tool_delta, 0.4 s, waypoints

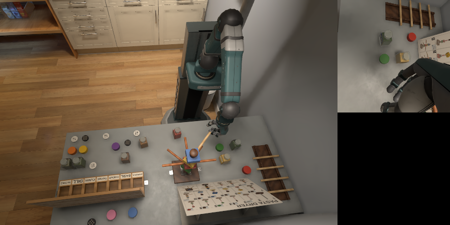R 251 857 421, -49 80 36, 64 60 -47, 16, tips 15 29 124, 21 64 125, 1 57 122. Base. Camera 1115, 3 86 51, 100 -3 0

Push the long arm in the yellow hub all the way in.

R509492471500499499505t500501500i500500500m501509503 B500500500
